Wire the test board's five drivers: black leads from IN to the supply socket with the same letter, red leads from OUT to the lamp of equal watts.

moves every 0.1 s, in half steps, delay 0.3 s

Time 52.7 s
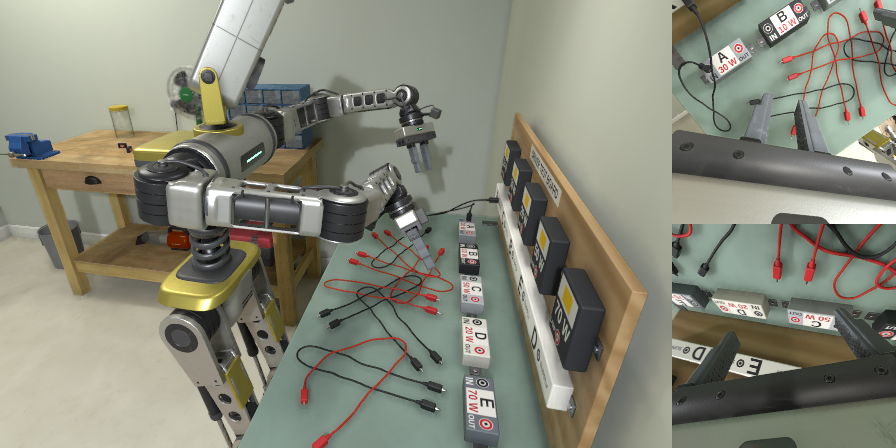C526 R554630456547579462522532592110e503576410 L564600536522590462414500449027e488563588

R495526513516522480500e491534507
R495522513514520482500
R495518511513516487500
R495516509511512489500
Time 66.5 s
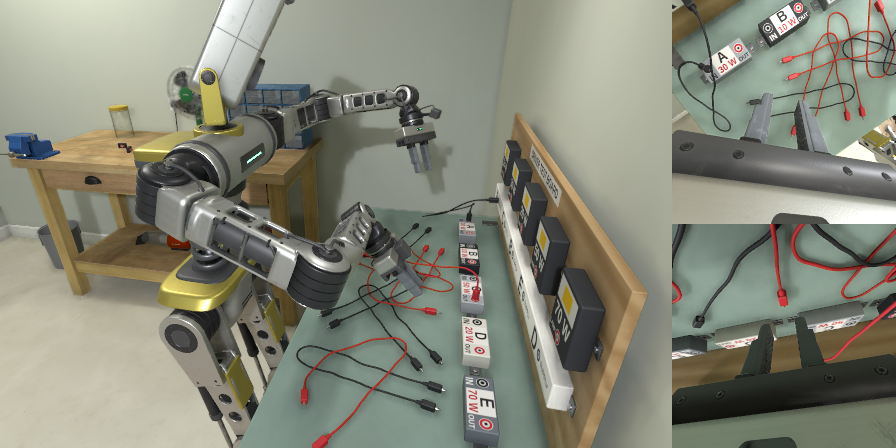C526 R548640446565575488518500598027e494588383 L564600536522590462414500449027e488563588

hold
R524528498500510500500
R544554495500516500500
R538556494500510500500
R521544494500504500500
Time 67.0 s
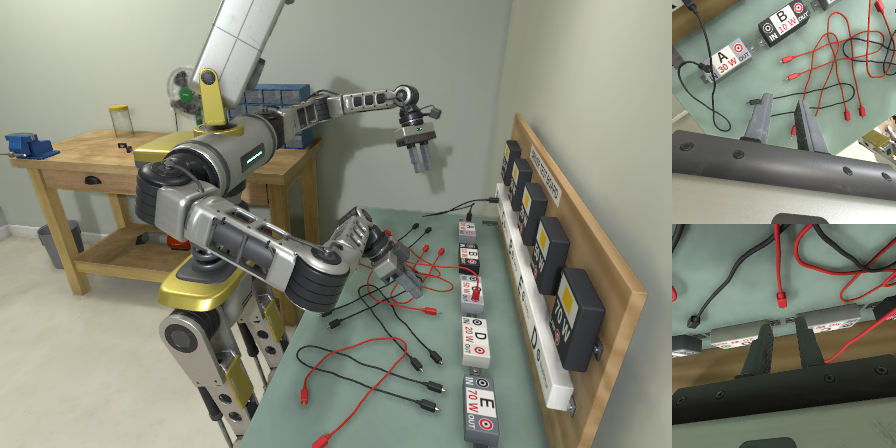C526 R548640446566574489517500599027e494588383 L564600536522590462414500449027e488563588

R508530497e501504510
R502516500e505492506
R502506500e506488503
Re506488501
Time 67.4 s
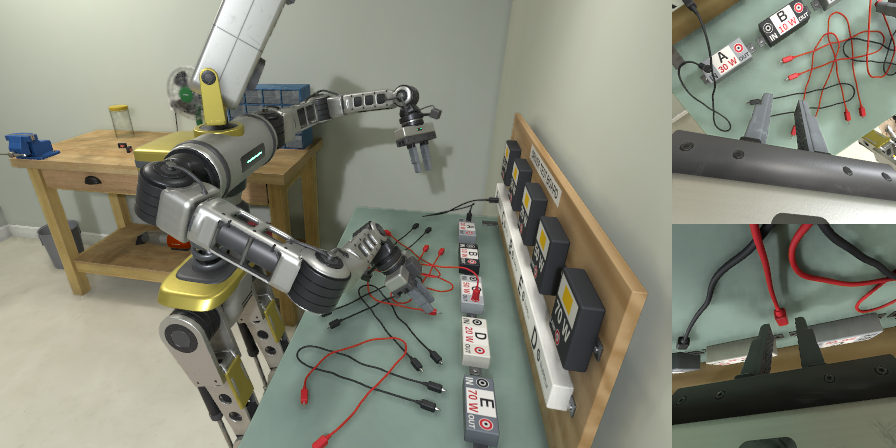C526 R555651445565574483525500597027e494593389 L564600536522590462414500449027e488563588

R500500500
hold
hold
R500500500500500500473
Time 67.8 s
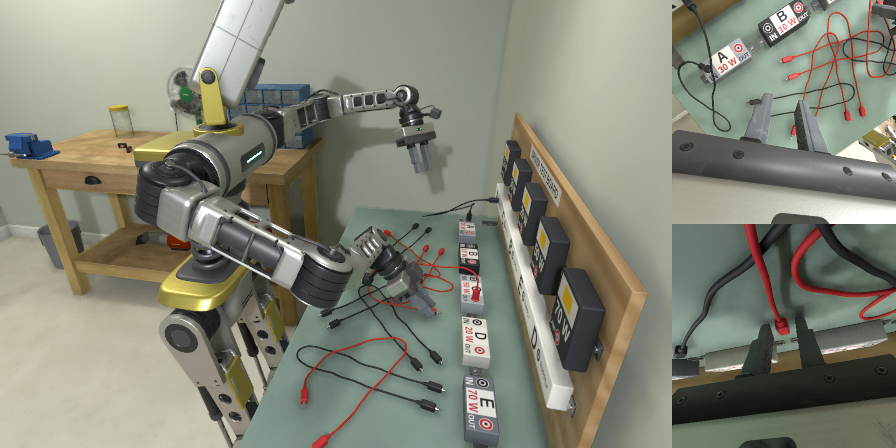C526 R556653445565574483525500597027e495591390 L564600536522590462414500449027e488563588

hold
hold
hold
hold
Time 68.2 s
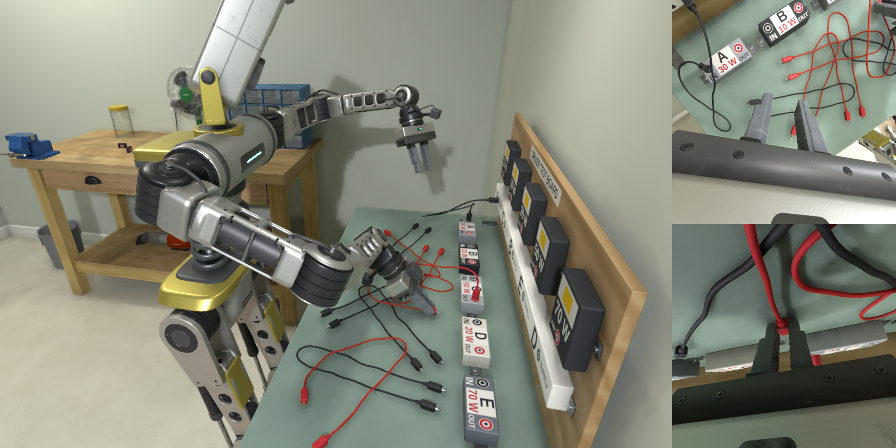C526 R556653445565574483525500597012e495591390 L564600536522590462414500449027e488563588

hold
hold
R500470498
R500438496
R503416492
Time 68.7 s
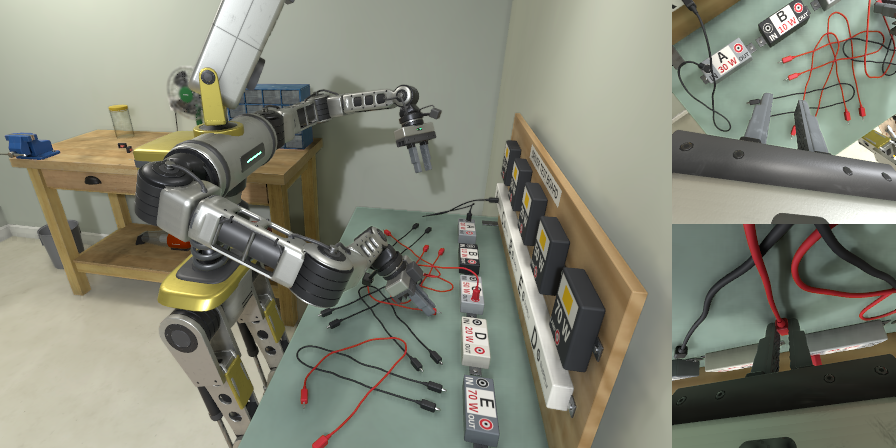C526 R556653445565574483525500597012e495591390 L564600536522590462414500449027e488563588

R505406485
R508400477e503444470
R509400471e501438470
R510404465
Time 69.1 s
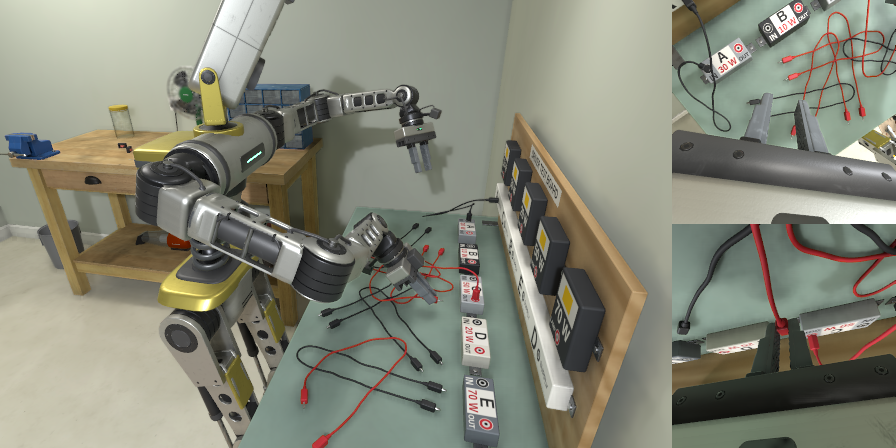C526 R556639443565574483525500597012e496583385 L564600536522590462414500449027e488563588

R512406459500498498500
R513410450
R516416444
R519428434
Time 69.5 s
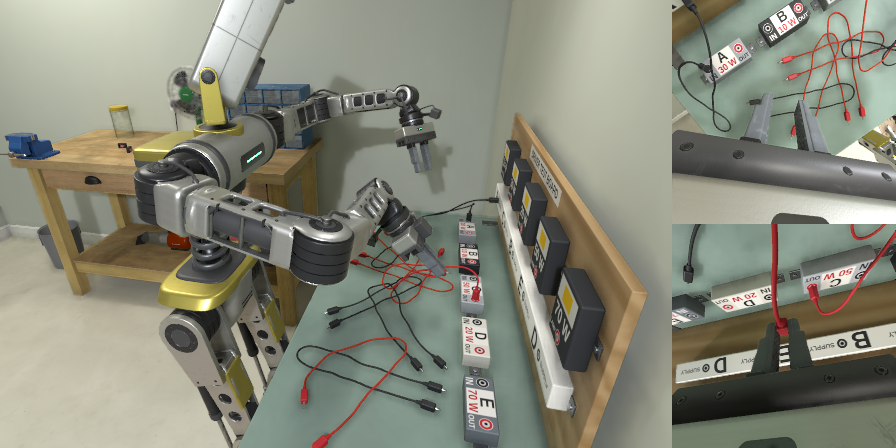C526 R557620438565574483525500597012e496573380 L564600536522590462414500449027e488563588

R524444423
R536470418
R550494420
R558508440
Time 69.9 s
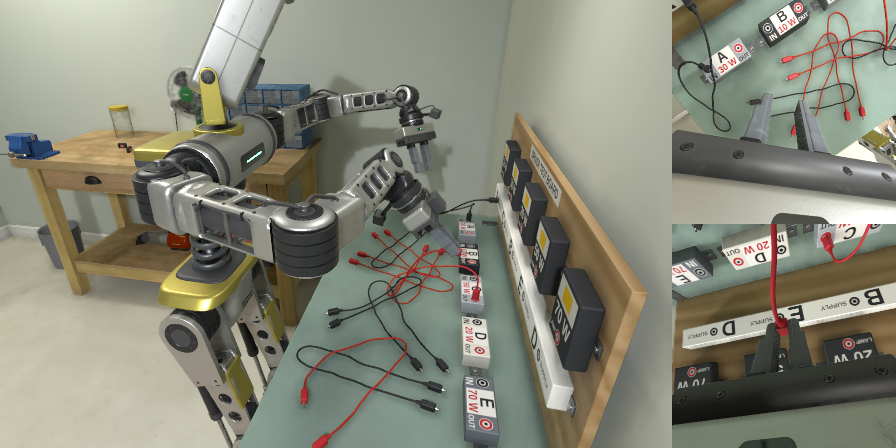C526 R561602425566574484524500597012e491564370 L564600537522590462414500449027e488563588

R560510462
R554510478e511502513
R541508488e512498515
R521504494
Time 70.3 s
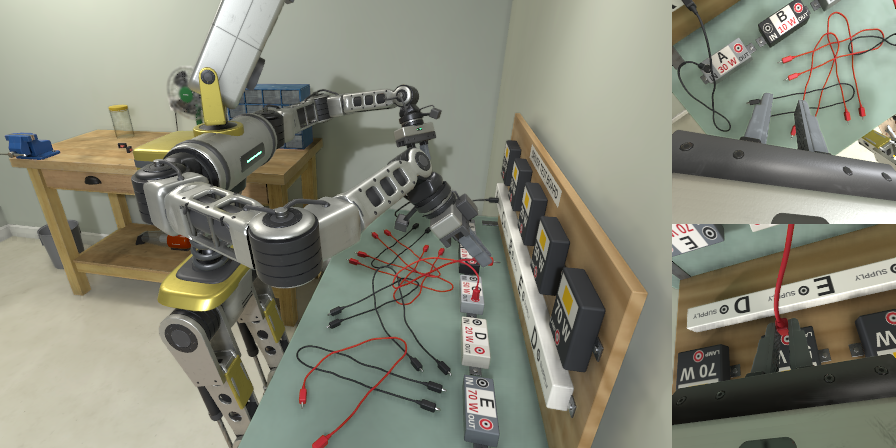C526 R571599409565574484524500597012e487563364 L564600536522590462414500449027e488563588

hold
R500500500
R500500500
hold
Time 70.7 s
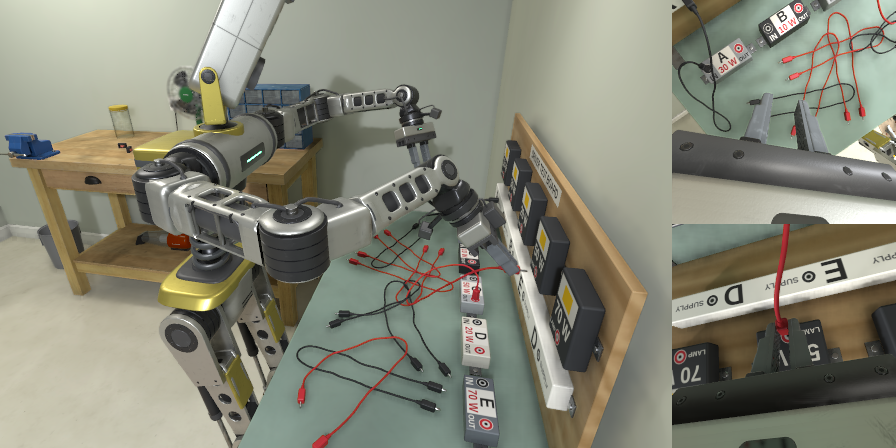C526 R580600405566574484524500597012e489564367 L564600536522590462414500449027e488563588

hold
hold
R506500499500500498500
R514498499
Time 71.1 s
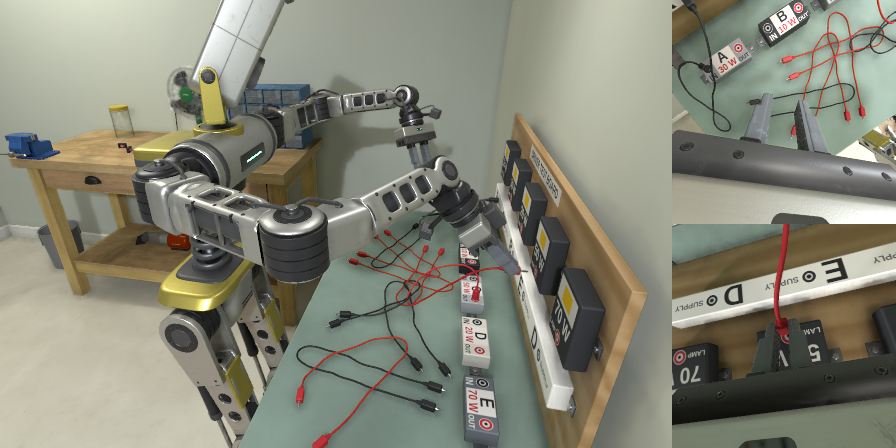C526 R580600405566574484524500597012e489564367 L564600536522590462414500449027e488563588

R514500499
R512498499
R510500497
R512500497
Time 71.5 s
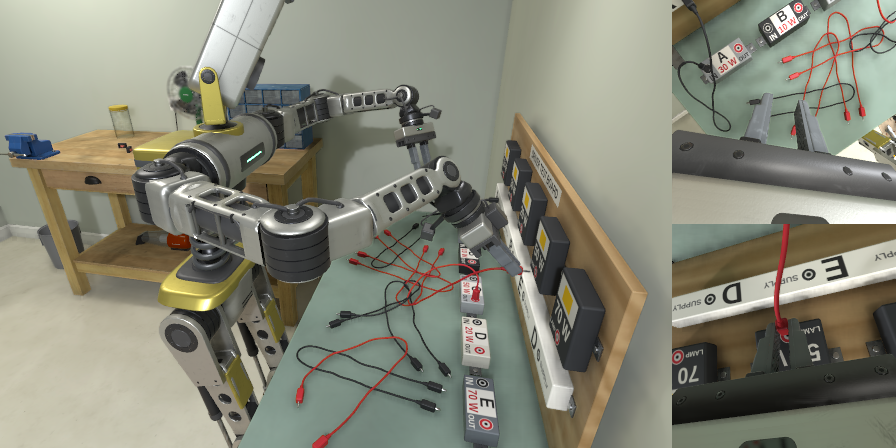C526 R582600405566573484524500597012e490564368 L564600536522590462414500449027e488563588

R520500496
R527500493
R527500493
R525500493
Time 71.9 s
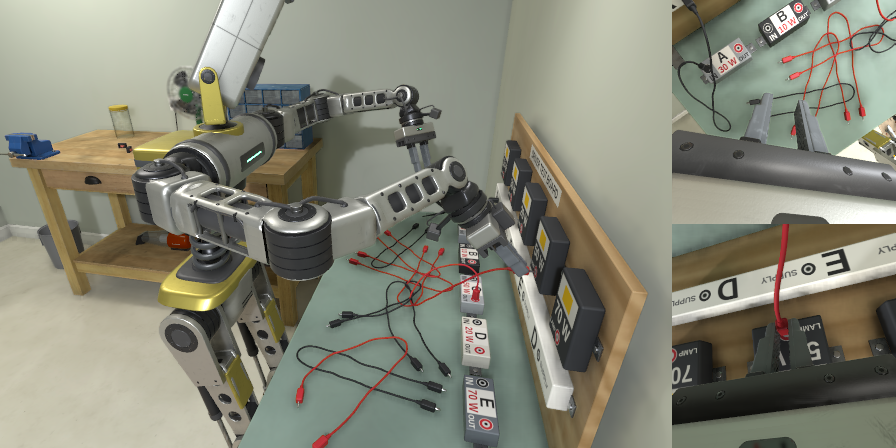C526 R584600405566573484524500597012e490564369 L564600536522590462414500449027e488563588

R527500493
R523500494
R512500497
R500500500
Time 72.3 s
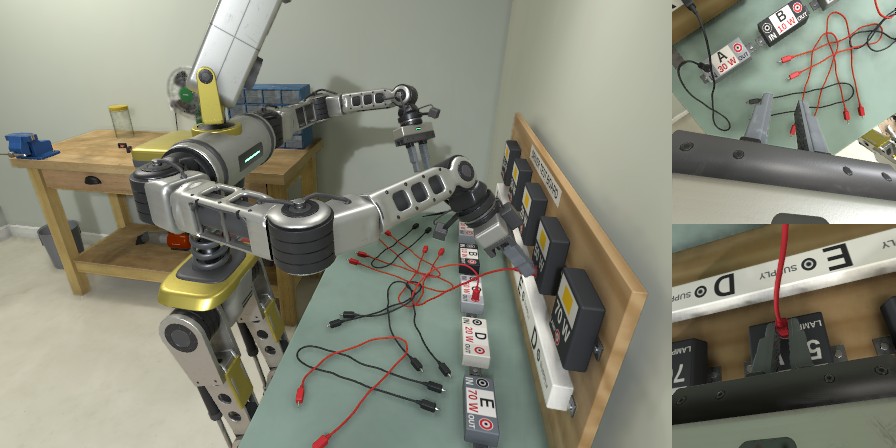C526 R586600404565574484524500597012e492564372 L563599536523590462414501449027e488563588

R496500500500500496500
hold
hold
hold
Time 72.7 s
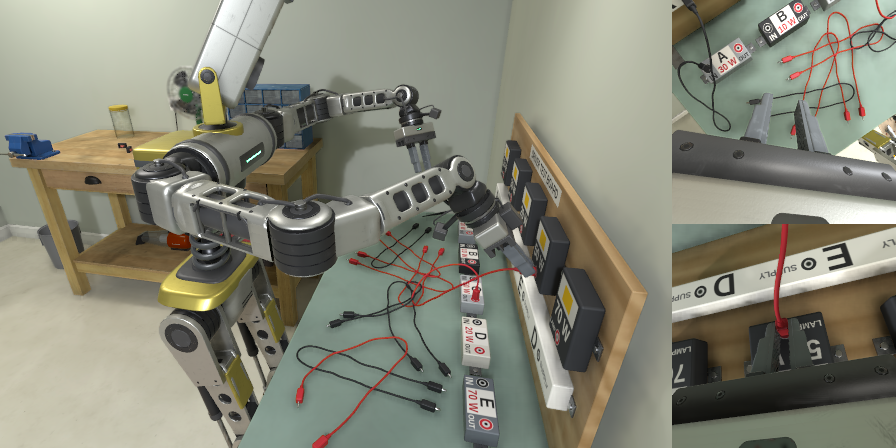C526 R586600404566573484524500597012e491564370 L565600536522590462414500449027e488563588

R502500500500500500504
R506500499500500500512
hold
R498498500
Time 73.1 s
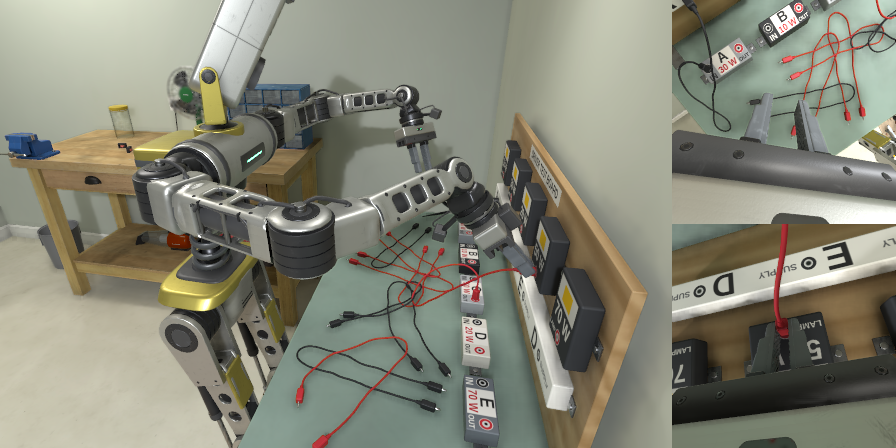C526 R586600404567573484524500597012e491564370 L564600536522590462414500449027e488563588

R474480505
R451464511500502500500
R437466513500514500500
R433482509500528502503
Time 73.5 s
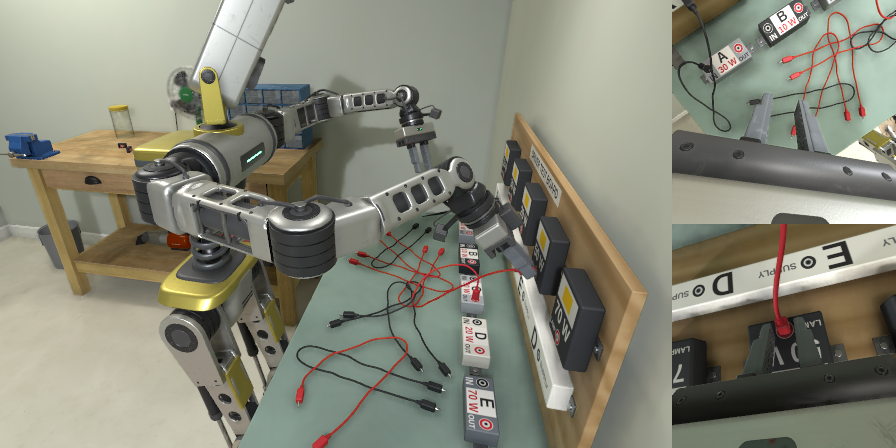C526 R584599404567573484524500597024e491563369 L564600536522590462414500449027e488563588

R436510507500536502500
R442538504500536502500e507504509
R448556503500536502500e509516511
R456560501500536500500
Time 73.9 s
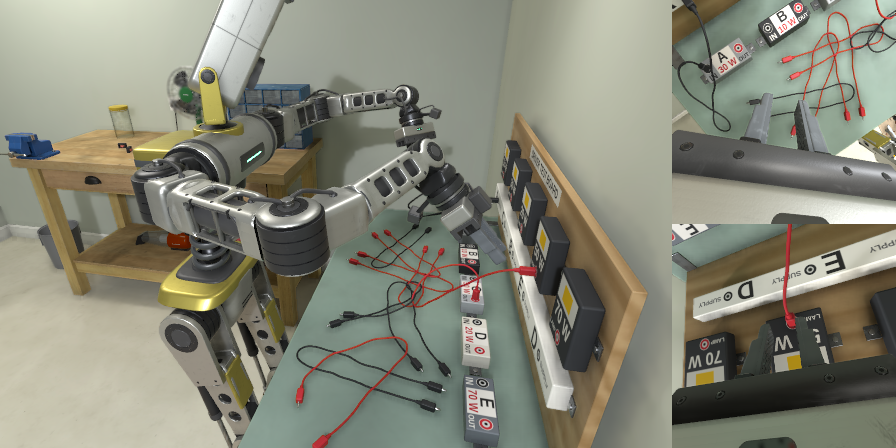C526 R572594407564573475537500593027e489561367 L564600536522590462414500449027e488563588

R460566502500534502500
R464568502500534502500
R468570501500536500500e515532527
R470572501500536500500e517516530
